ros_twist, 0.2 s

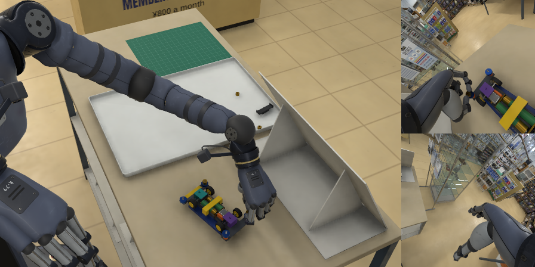R 472 -189 468, 0 0 -100, 100 0 0, 96, tips 15 -12 123, 21 106 124, 4 106 125, -13 107 122, -28 104 102. L 604 264 46, 0 0 -100, -75 66 0, 0, tips 10 -36 107, 26 -55 107, 6 -44 73, -10 -42 64, -22 -40 59. Base. Camera 789 -417 1010, -30 65 -70, 91 42 0

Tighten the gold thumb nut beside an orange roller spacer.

right_twist: {linear: {x: 0.000, y: 0.000, z: 0.000}, angular: {x: 0.00, y: 0.00, z: 0.00}}
right_gripper: {position: 0.096}
right_thumb: {thumb_x: 0.000, thumb_y: 0.000, thumb_z: 0.000}
right_index: {index_x: 0.000, index_y: 0.000, index_z: 0.000}
right_middle: {middle_x: 0.000, middle_y: 0.000, middle_z: 0.000}
right_ring: {ring_x: 0.000, ring_y: 0.000, ring_z: 0.000}
right_little: {little_x: 0.000, little_y: 0.000, little_z: 0.000}
left_twist: {linear: {x: 0.000, y: 0.000, z: 0.000}, angular: {x: 0.00, y: 0.00, z: 0.00}}
left_gripper: {position: 0.001}
left_thumb: {thumb_x: -0.015, thumb_y: 0.016, thumb_z: 0.000}
left_index: {index_x: 0.015, index_y: -0.019, index_z: -0.001}
left_middle: {middle_x: 0.000, middle_y: 0.000, middle_z: 0.000}
left_ring: {ring_x: 0.000, ring_y: 0.000, ring_z: 0.000}
left_little: {little_x: 0.000, little_y: 0.000, little_z: 0.000}
cmd_vel: {linear: {x: 0.000, y: 0.000}, angular: {z: 0.00}}
